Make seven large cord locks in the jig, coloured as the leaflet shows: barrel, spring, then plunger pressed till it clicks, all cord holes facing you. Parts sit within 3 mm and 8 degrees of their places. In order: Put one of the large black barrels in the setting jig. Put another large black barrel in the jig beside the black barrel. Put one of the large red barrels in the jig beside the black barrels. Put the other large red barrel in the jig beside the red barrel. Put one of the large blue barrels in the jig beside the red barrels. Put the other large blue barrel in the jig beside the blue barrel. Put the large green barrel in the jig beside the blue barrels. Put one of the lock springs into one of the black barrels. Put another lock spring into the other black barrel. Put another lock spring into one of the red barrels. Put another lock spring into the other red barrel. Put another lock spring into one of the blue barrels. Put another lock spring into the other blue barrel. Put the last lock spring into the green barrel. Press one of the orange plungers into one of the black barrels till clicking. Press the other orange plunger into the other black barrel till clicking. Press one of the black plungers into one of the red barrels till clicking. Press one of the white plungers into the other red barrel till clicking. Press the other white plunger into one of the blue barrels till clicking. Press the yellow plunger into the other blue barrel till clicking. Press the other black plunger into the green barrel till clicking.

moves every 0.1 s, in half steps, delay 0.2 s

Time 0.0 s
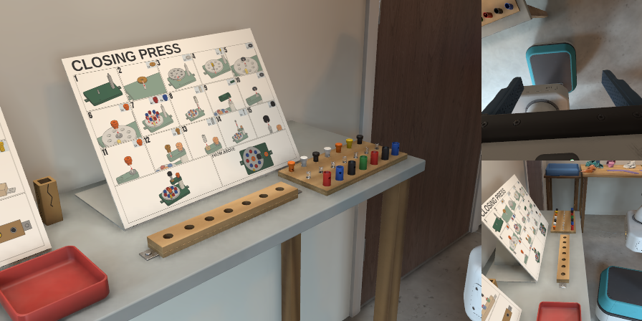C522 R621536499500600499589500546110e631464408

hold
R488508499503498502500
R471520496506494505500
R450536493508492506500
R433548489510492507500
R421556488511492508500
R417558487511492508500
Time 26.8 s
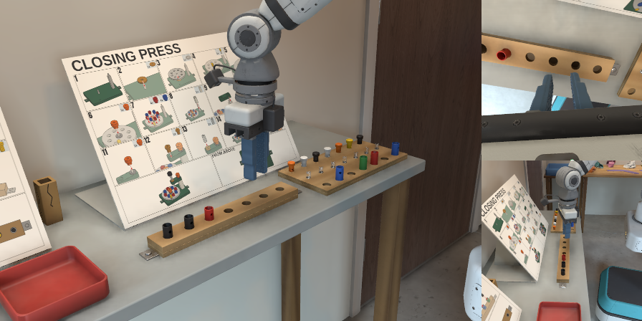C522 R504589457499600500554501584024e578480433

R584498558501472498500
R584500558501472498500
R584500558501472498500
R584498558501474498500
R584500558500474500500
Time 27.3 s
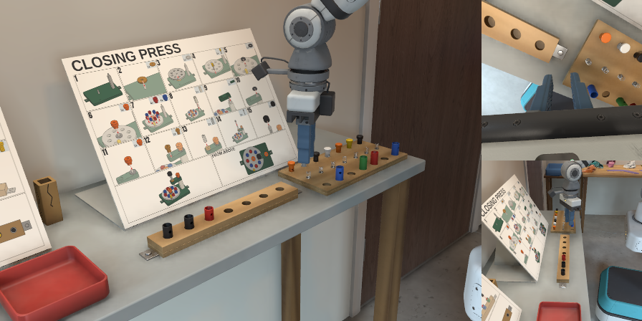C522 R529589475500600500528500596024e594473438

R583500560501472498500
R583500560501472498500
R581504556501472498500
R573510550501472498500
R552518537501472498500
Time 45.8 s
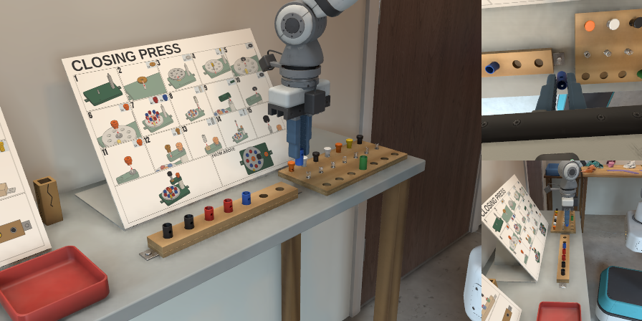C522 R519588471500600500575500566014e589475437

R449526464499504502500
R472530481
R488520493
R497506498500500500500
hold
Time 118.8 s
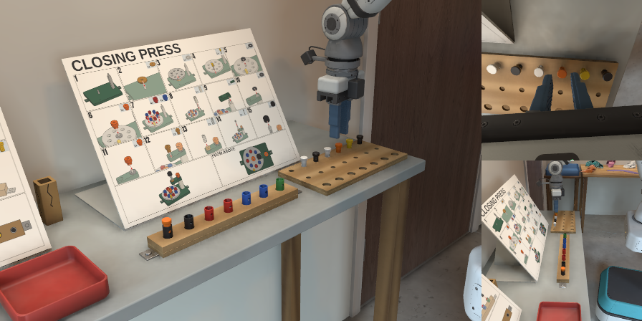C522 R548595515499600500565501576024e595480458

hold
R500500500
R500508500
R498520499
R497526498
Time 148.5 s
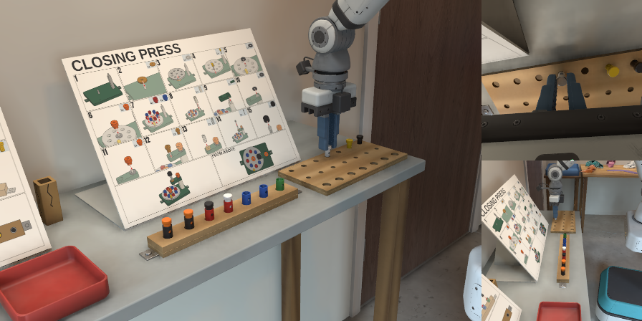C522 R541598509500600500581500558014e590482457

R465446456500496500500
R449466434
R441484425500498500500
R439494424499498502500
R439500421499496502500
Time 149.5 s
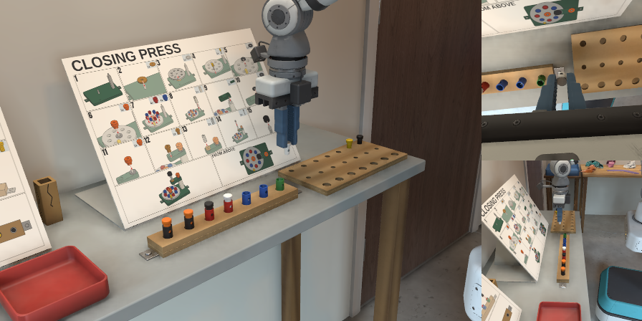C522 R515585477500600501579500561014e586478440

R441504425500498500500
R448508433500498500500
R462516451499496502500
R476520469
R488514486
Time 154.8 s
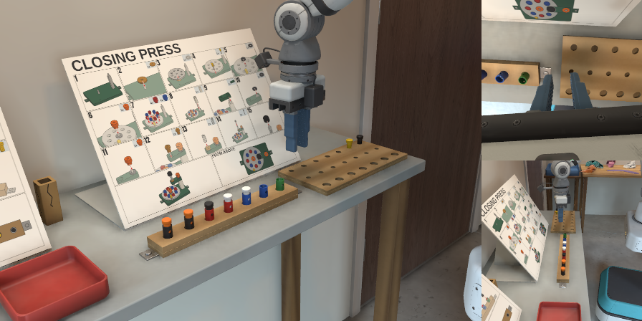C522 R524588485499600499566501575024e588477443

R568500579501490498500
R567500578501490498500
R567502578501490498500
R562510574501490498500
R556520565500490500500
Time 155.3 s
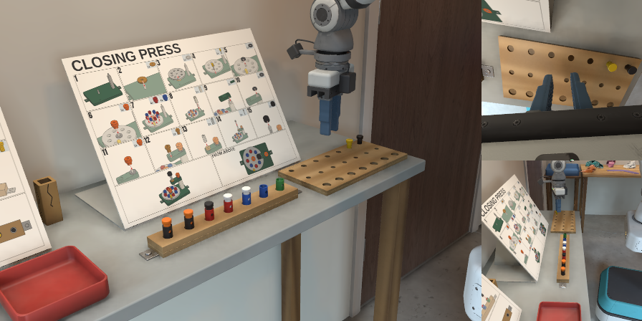C522 R542588506500600500558501582024e595477451

R537530543500488500500
R519534524503490500500
R506522509503494500500
hold
hold
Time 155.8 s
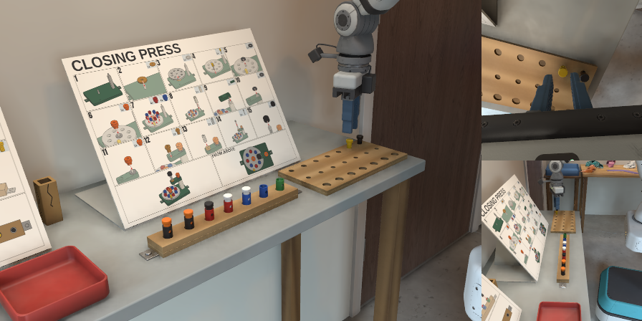C522 R554594521500600500549500587024e598480460

hold
R500514500
R498526499
R498524499
R498514499
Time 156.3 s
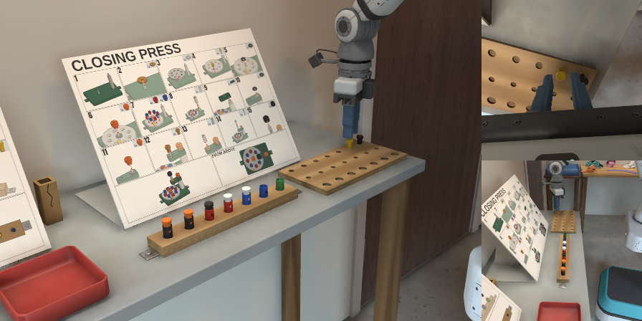C522 R555598521500600500548500588024e597482462

R500508500
hold
hold
R500498500500500500476
hold
hold
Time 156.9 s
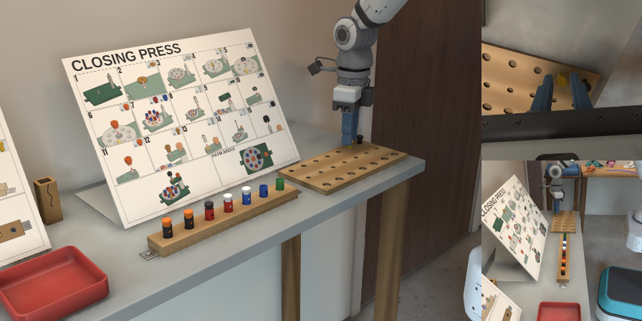C522 R554600521500600500548500587024e596482463

hold
hold
hold
R501482498
R500460497500502500500
R491440488500506500500
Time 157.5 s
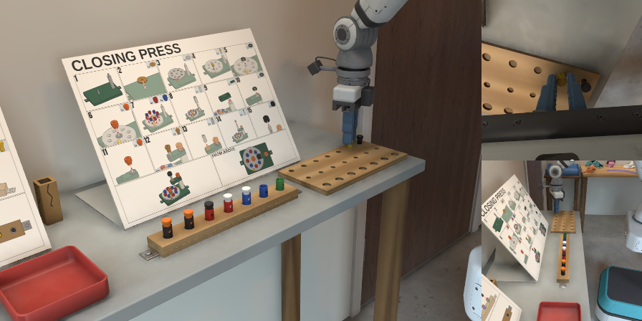C522 R554600521500600500548500588014e596482463

R478434473500510500500
R459448449500512500500
R441468428500512500500
R433486419498512499500
R431496415497512500500
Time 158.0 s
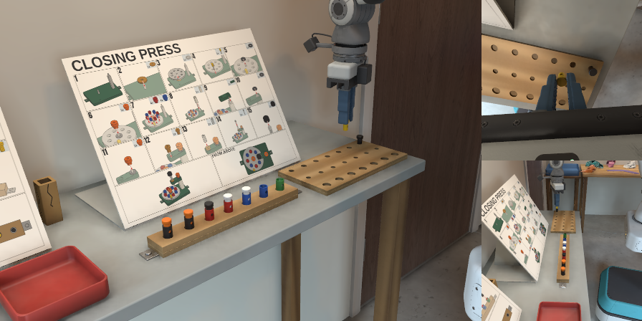C522 R549587515500600500554500584014e598477454

R431500415499510502500
R431500415499510502500
R431500415499512502500
R431500415499512502500
R431500415499512502500
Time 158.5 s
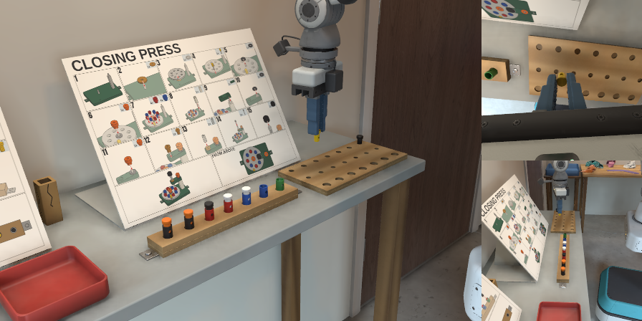C522 R529585490500600500564500577014e591476443

R431500415499512502500
R435504421497512500500
R441508425498512499500
R455516446500512500500
R473522467499510502500
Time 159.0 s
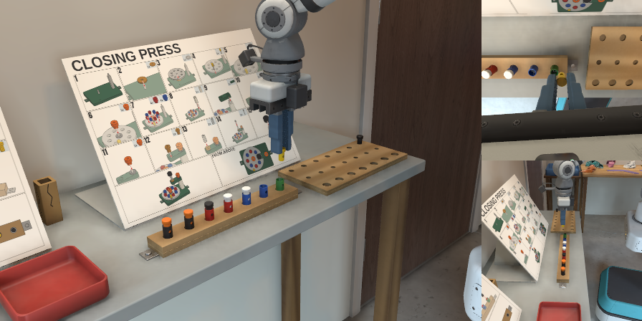C522 R510585468500600500572500569014e582479435

R486514485499506502500
hold
R501500498
hold
R500502500
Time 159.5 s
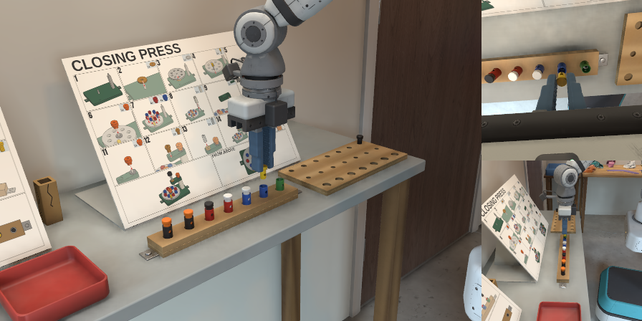C522 R505589461500600500577500564014e578480434

R500510500
R500518500
R500518500
R500516500
R500520500
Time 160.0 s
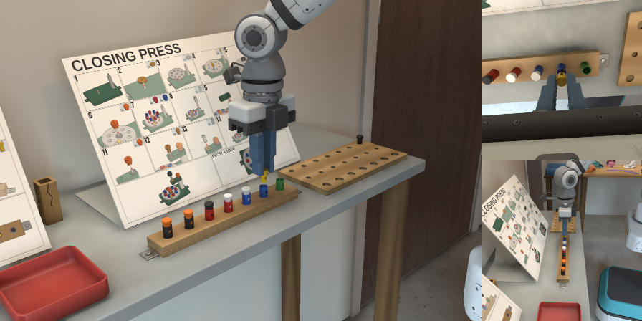C522 R505591461500600500576500564014e577481434

R500522500
R500514500
hold
hold
R500508500
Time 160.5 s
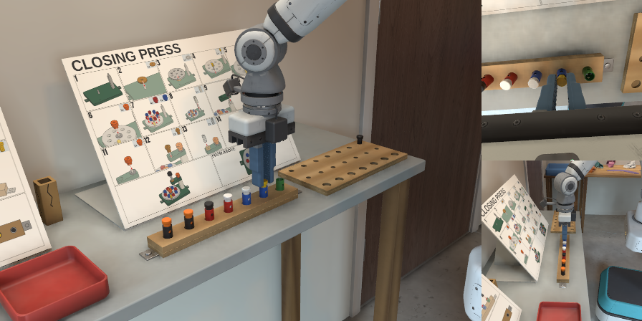C522 R505595461500600500576500564014e575482435

R500514500
R500518500
R500522500
hold
R501520498
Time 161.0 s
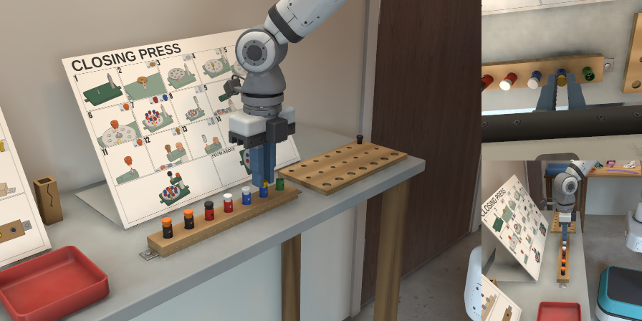C522 R505596461500600500576500564014e575483435

hold
hold
hold
R501504498
R501492498
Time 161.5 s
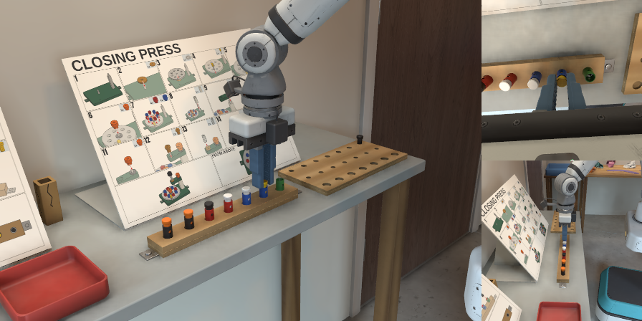C522 R505596461499600500576500564014e575483435

R500490500
hold
hold
hold
hold
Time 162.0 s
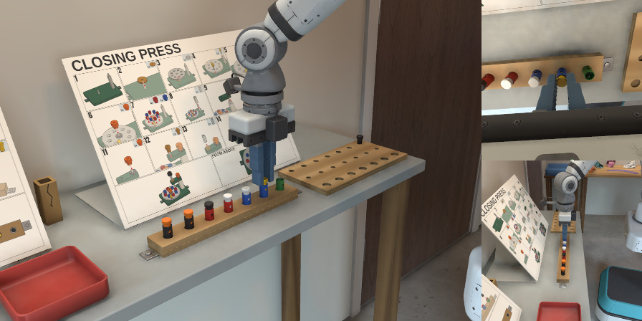C522 R505595461500600500576500564014e576482435

R500504500
R500508500500500500510
R501506498
R501502498
hold
hold
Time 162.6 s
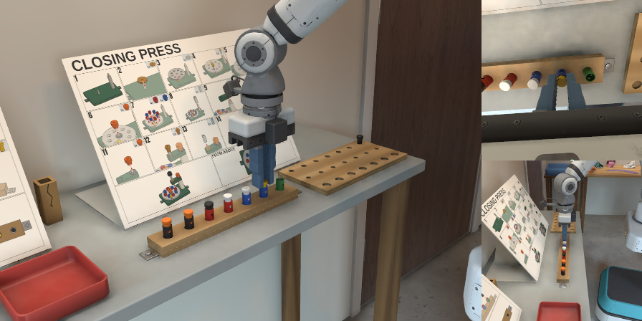C522 R505596461500600500576500564014e575483435

hold
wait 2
R500480500
R504462505
R522462524
R539474547500502500500
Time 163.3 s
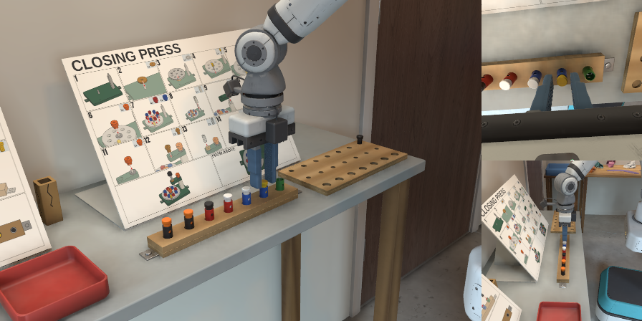C522 R505595461500600500576500564024e576482435

R553486565
R562496574
R567500578
R567500578500502500500
R567498578
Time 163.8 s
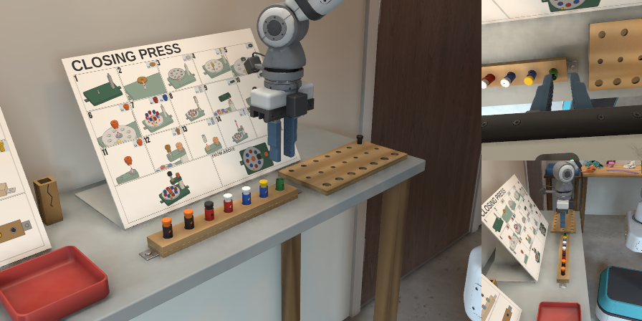C522 R516589474500600500577500564024e584478439

R567500578
R567500578501502498500
R565500577
R565500577
R567500578
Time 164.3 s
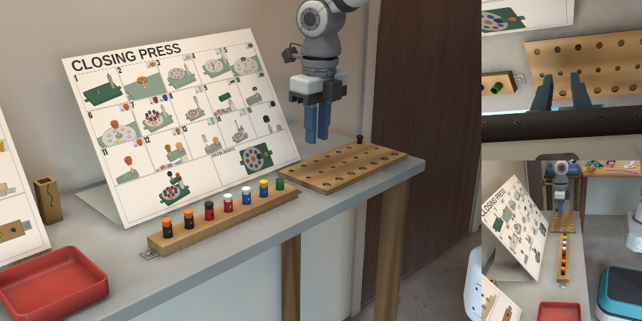C522 R534589495499600499578501563024e593476447

R567500578503502500500
R565502577
R562510574
R555520567
R537530543501502498500
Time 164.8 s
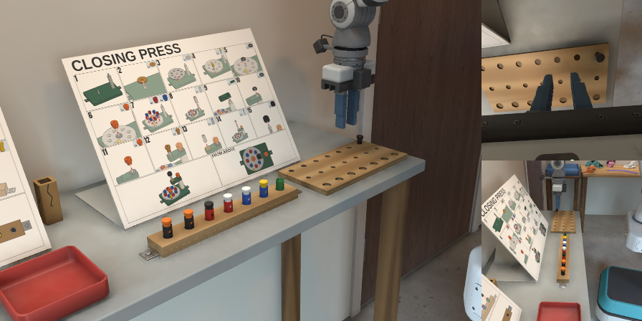C522 R552589516499600500579501562024e599477456

R520532523
R508520509
hold
hold
R498500499
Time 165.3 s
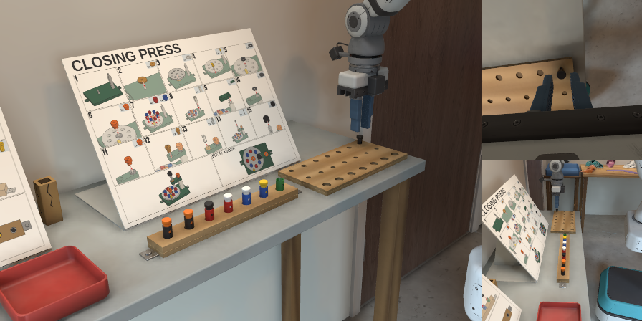C522 R561595527500600500579500561024e600481463

hold
hold
R498512499
R498526499
R500526500
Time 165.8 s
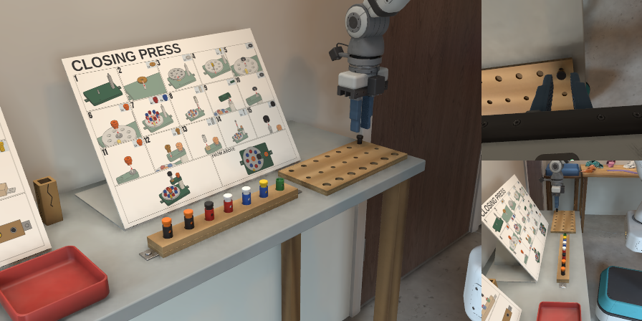C522 R561595527500600500579500561024e600481463

R500516500
R500506500
hold
R500500500500500500476
hold
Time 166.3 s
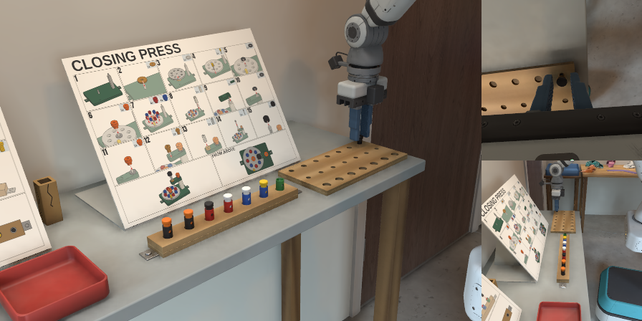C522 R561600526500600500579500561024e599483465

hold
hold
hold
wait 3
R500480500
R500460497
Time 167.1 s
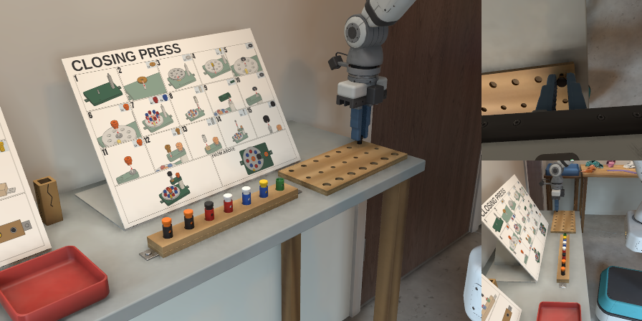C522 R561600527500600500579500561014e599483466

R491440488
R479434474
R460448450
R443468429
R433486419497498500500
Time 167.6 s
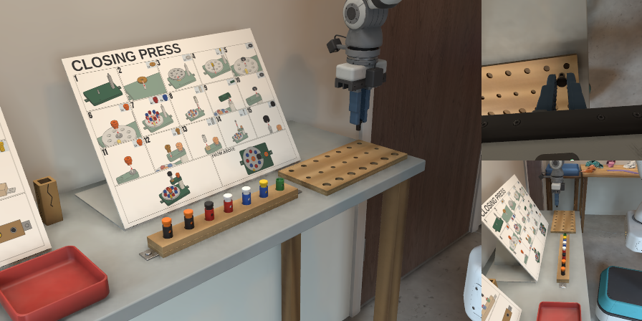C522 R558587523500600501579500561014e601477457

R433496417
R433500417499498502500
R431500415
R431500415
R433500417
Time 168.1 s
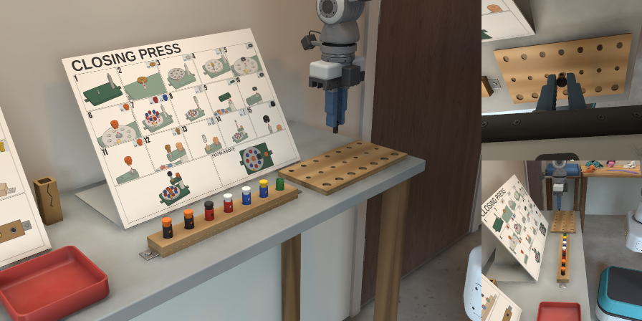C522 R542585503500600500578500562014e597475448

R434500415
R434502415499498502500
R435504421
R441508428
R455516446498498499500
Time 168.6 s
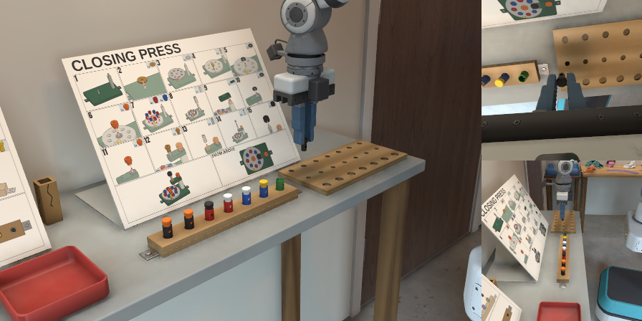C522 R523585480500600500578500563014e589476440

R474520465
R486514485
hold
R500500500
hold
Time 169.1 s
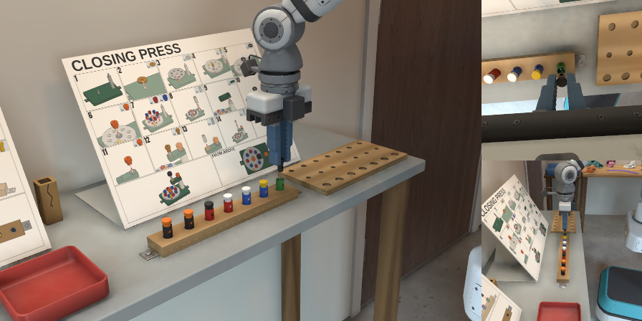C522 R513589467501600500577500563014e583478436

R500502500
R500510500500502500500
R500518500500504500500
R500520500
R500516500
R500518500
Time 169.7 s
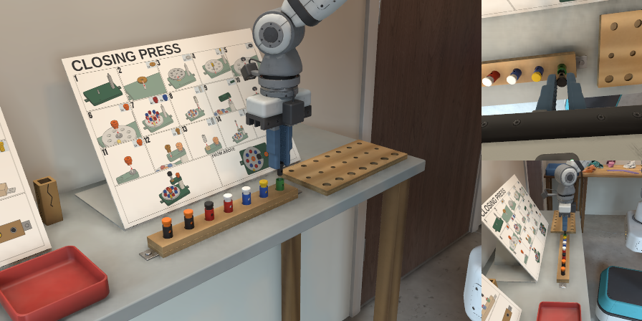C522 R513591467500600500578500562014e582479437

R500522500
R500516500
hold
hold
R500506500
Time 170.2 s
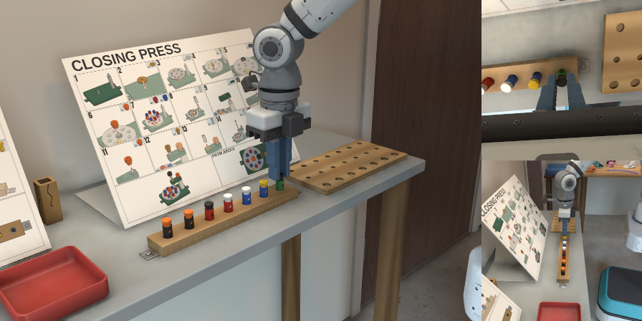C522 R512596468500600500578500562014e579480438

R500512500
R500518500
R500522500500500500500
hold
hold
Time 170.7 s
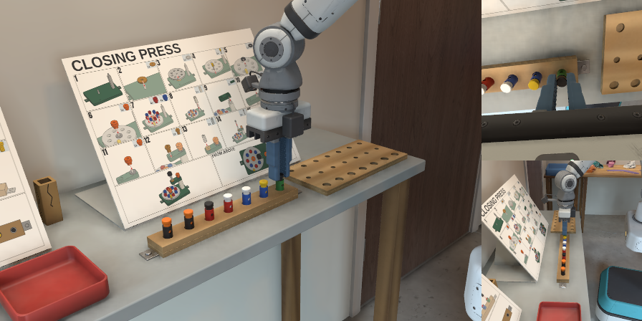C522 R512596468500600500578500562014e579481438

hold
R501516498
R503504500
R503492500
R500490500
